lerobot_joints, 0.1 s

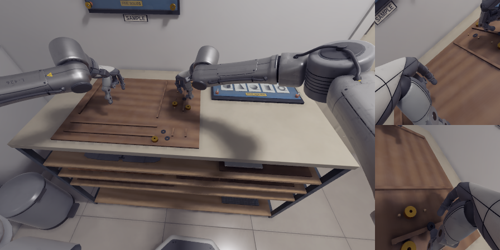R joints 90 27 -94 81 72 -38 39, 739 91 42, 1 0 -100, 70 72 0, 17, tips 16 27 122, 18 74 123, 7 47 80, -11 44 71. L joints 51 80 -54 120 57 -61 54, 642 357 102, 0 0 -100, -100 10 0, 54, tips 11 -3 134, 16 -99 135, 7 -47 80, -11 -44 71. Torso joints 599. Base. Camera 134 11 516, 66 7 -75, 11 -99 0
{"right_j1.pos": 89.7, "right_j2.pos": 27.3, "right_j3.pos": -93.9, "right_j4.pos": 81.2, "right_j5.pos": 71.8, "right_j6.pos": -37.5, "right_j7.pos": 38.9, "right_grip.pos": 16, "right_thumb_x.pos": 15.9, "right_thumb_y.pos": 27.4, "right_thumb_z.pos": 122.3, "right_index_x.pos": 17.6, "right_index_y.pos": 73.6, "right_index_z.pos": 123.4, "right_middle_x.pos": 6.6, "right_middle_y.pos": 46.8, "right_middle_z.pos": 80.3, "right_ring_x.pos": -10.7, "right_ring_y.pos": 43.5, "right_ring_z.pos": 71.5, "left_j1.pos": 51.0, "left_j2.pos": 79.8, "left_j3.pos": -53.8, "left_j4.pos": 119.6, "left_j5.pos": 56.9, "left_j6.pos": -60.8, "left_j7.pos": 54.1, "left_grip.pos": 52, "left_thumb_x.pos": 10.8, "left_thumb_y.pos": -2.7, "left_thumb_z.pos": 133.7, "left_index_x.pos": 16.5, "left_index_y.pos": -99.0, "left_index_z.pos": 135.2, "left_middle_x.pos": 6.7, "left_middle_y.pos": -47.0, "left_middle_z.pos": 79.9, "left_ring_x.pos": -10.7, "left_ring_y.pos": -43.9, "left_ring_z.pos": 70.8, "t1.pos": 599.1, "forward.pos": 0.0, "left.pos": 0.0, "turn_left.pos": 0.0}

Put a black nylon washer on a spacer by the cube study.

{"right_j1.pos": 89.0, "right_j2.pos": 26.7, "right_j3.pos": -95.0, "right_j4.pos": 80.6, "right_j5.pos": 70.7, "right_j6.pos": -36.3, "right_j7.pos": 39.8, "right_grip.pos": 13, "right_thumb_x.pos": 16.4, "right_thumb_y.pos": 30.9, "right_thumb_z.pos": 122.3, "right_index_x.pos": 17.6, "right_index_y.pos": 70.6, "right_index_z.pos": 123.4, "right_middle_x.pos": 6.5, "right_middle_y.pos": 46.9, "right_middle_z.pos": 81.0, "right_ring_x.pos": -10.7, "right_ring_y.pos": 43.6, "right_ring_z.pos": 71.5, "left_j1.pos": 51.4, "left_j2.pos": 79.9, "left_j3.pos": -53.7, "left_j4.pos": 119.7, "left_j5.pos": 57.4, "left_j6.pos": -61.0, "left_j7.pos": 54.0, "left_grip.pos": 52, "left_thumb_x.pos": 10.9, "left_thumb_y.pos": -2.4, "left_thumb_z.pos": 133.7, "left_index_x.pos": 16.5, "left_index_y.pos": -99.2, "left_index_z.pos": 135.2, "left_middle_x.pos": 6.7, "left_middle_y.pos": -47.0, "left_middle_z.pos": 79.9, "left_ring_x.pos": -10.7, "left_ring_y.pos": -43.9, "left_ring_z.pos": 70.9, "t1.pos": 595.0, "forward.pos": 0.0, "left.pos": 0.1, "turn_left.pos": 0.0}
